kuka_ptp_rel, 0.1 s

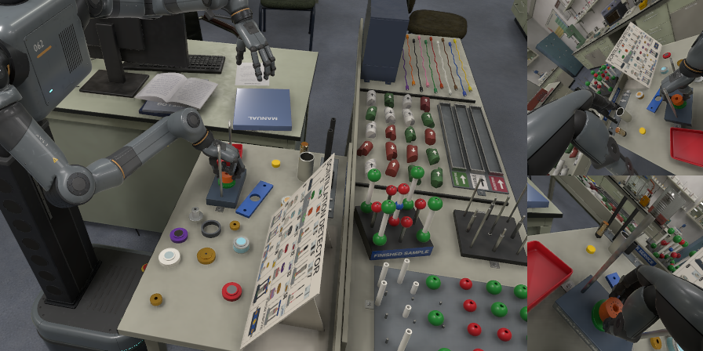R joints 30 14 -65 90 0 -72 64, 516 77 66, 0 -2 -100, 98 20 0, 30, tips 16 23 123, 26 69 125, 6 70 125, -14 43 56. L joints 17 68 -6 118 79 -72 -6, 546 294 309, 1 0 -100, -76 65 0, 96, tips 17 13 122, 29 -106 123, 6 -107 125, -18 -107 121. Torso joints 754. Base. Camera 803 -922 958, -13 74 -66, 98 18 2

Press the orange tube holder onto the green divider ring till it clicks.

R: PTP_REL {A1 -0.04, A2 -0.12, A3 -0.10, A4 -0.44, A5 -0.11, A6 0.34, A7 0.10}
R: GRIP(15.1)
L: PTP_REL {A1 0.06, A2 -0.02, A3 -0.05, A4 -0.08, A5 0.01, A6 -0.01, A7 -0.03}
